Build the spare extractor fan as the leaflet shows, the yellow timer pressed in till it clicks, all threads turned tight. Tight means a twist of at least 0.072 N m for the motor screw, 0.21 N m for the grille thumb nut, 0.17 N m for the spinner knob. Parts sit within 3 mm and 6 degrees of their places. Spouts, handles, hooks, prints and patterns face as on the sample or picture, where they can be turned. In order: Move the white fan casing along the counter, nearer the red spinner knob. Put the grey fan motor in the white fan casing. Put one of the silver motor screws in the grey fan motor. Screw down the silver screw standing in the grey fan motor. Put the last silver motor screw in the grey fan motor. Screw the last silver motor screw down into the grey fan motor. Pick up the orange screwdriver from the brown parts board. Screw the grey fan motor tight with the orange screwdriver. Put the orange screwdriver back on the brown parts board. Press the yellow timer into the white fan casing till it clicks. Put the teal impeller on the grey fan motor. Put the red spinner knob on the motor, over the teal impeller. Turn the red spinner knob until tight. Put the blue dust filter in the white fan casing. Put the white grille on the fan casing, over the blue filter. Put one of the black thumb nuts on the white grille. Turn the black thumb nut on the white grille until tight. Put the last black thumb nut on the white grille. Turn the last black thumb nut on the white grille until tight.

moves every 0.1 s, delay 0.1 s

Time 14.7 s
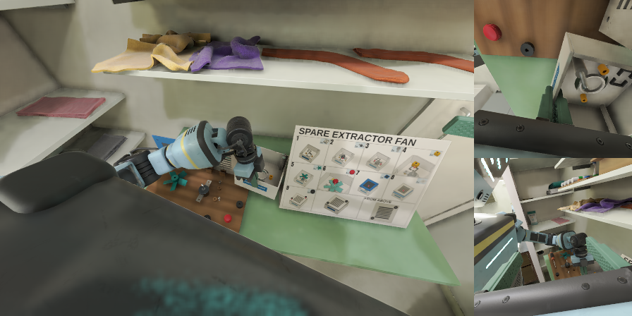C548 R558529273410507543542494590110e627590213 L516620324527596490541498591004e429593318

L490498479
L491498479
L492498479500498499500
L495498478500496499500
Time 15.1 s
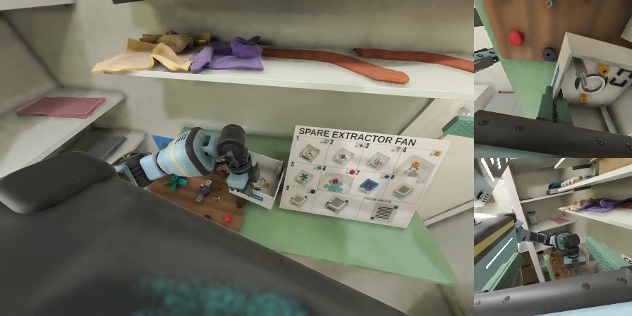C548 R558529273410507543542494590110e627590213 L512619315528595490539498592004e425594316

L498498478501495500500
L501498478501493500500
L503498477500491499500
L503498477500491499500
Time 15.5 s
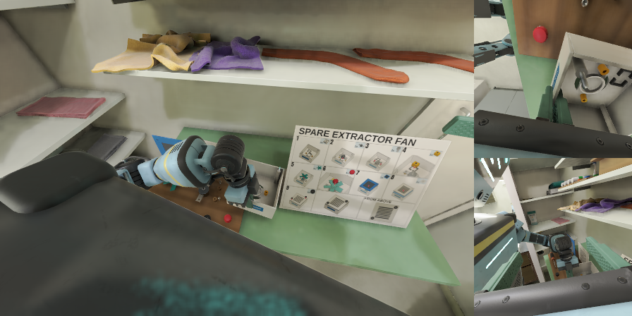C548 R558529273410507543542494590110e627590213 L512619305529595493529498596004e425597314

L505498477501490499500
L507498477501488499500e514507497
L509497476500486500500e517503502
L510497476500485500500e521499505
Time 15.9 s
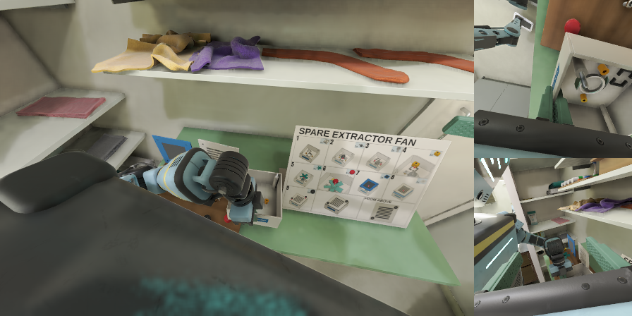C548 R557529273410507543542494590110e627590213 L515619294531595499510498600004e431600313

L509497476501487500500e522497505
L508497477501491499500e521496505
L505497477500498499500e517492507
L502499478500506500500e513489509
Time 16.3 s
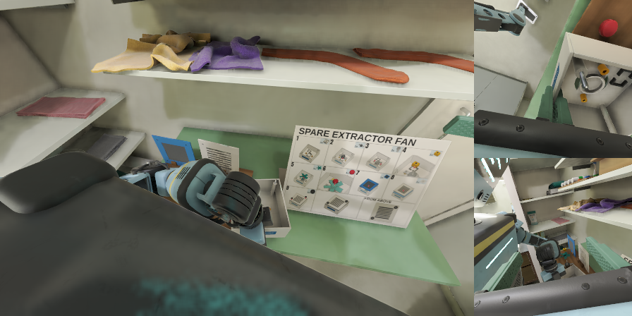C548 R557529273410507543542494590110e627590213 L518618284531595503496499600004e440599315

L502499481501511500500e511486510
L504501484501512500500e512491506
L512502487501510500500e518498501
L521503490501507500500e524501497
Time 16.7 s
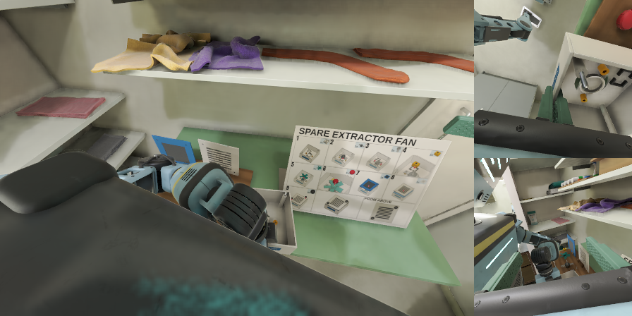C548 R557529273410507543542494590110e627590213 L521619276531595498512499599004e446595317

L528504493e527501495
L530506496e527502494
L526508497e522503495
L519508498
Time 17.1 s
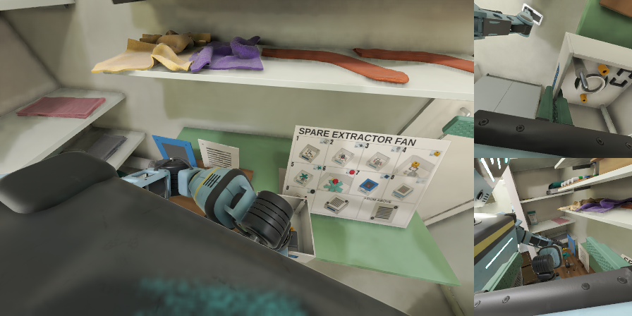C548 R557529273410507543542494590110e627590213 L533623274530595497515499599004e456596315

L511508500
L504509501
L501507501
L500504501
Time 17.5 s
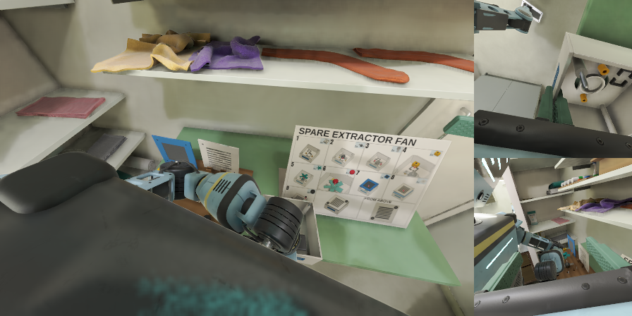C548 R557529273410507543543494590110e627590213 L537627274531595497515498599004e458598314

hold
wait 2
L500500500
hold
L500502500
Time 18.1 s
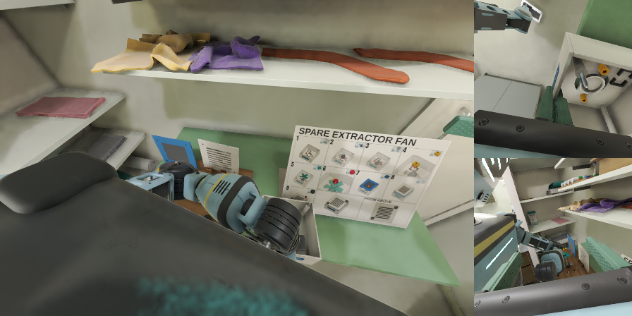C548 R557529273410507543543494590110e627590213 L537627274530595497515498599004e457598314

L499503500
L499502501
L500501501
hold
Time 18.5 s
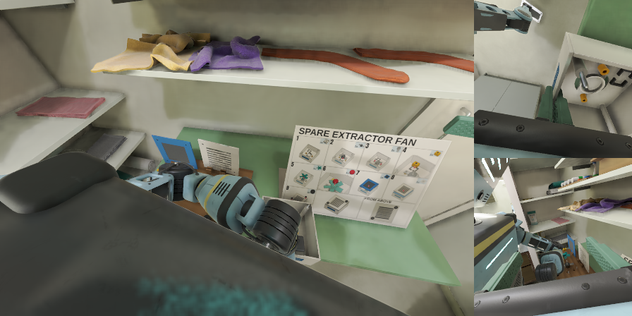C548 R557529273410507543543494590110e627590213 L536629274530595497515498599004e457598314

hold
hold
L500500500
L500501500500500500516
hold
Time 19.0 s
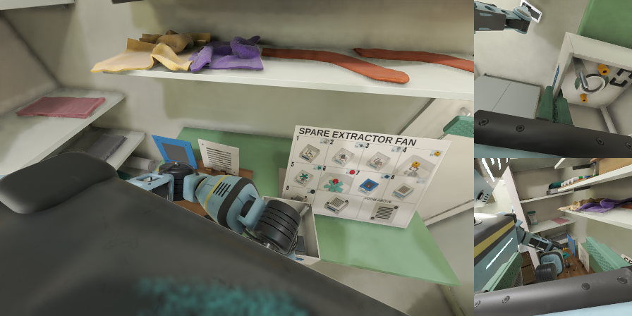C548 R557529273410507543543494590110e627590213 L537629275530595497515498599019e457598314

L500501500
hold
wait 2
L500499500
L499495500
